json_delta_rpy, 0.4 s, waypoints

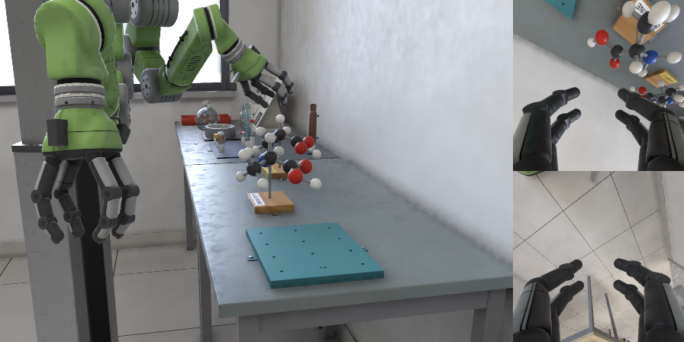R 204 -649 213, 7 -24 -97, 95 -27 14, 46, tips 18 -31 146, 18 31 147, -18 31 147, -18 -31 147. L 425 59 301, 61 37 -70, -67 71 -22, 54, tips 19 35 146, 18 -35 146, -18 -35 147, -18 35 146. Base. Camera 448 -1222 444, -6 97 -26, 100 6 0

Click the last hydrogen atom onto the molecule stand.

{"right": {"position": {"x": 0.1, "y": -0.6, "z": 0.1}, "rotation": {"roll": 0.8, "pitch": 0.3, "yaw": -0.3}, "thumb": {"thumb_x": -0.3, "thumb_y": -0.7, "thumb_z": -0.1}, "index": {"index_x": 0.0, "index_y": 0.3, "index_z": 0.0}, "middle": {"middle_x": 0.0, "middle_y": -0.1, "middle_z": 0.2}, "ring": {"ring_x": 0.0, "ring_y": 0.2, "ring_z": 0.0}}, "left": {"position": {"x": -12.7, "y": -7.7, "z": 31.8}, "rotation": {"roll": 0.1, "pitch": 0.2, "yaw": 0.2}, "index": {"index_x": 0.0, "index_y": 0.2, "index_z": 0.0}, "middle": {"middle_x": 0.0, "middle_y": 0.3, "middle_z": -0.2}, "ring": {"ring_x": 0.0, "ring_y": -0.4, "ring_z": 0.2}}, "base": {"forward": 0.2, "left": 0.2, "turn_left": 0.0}}
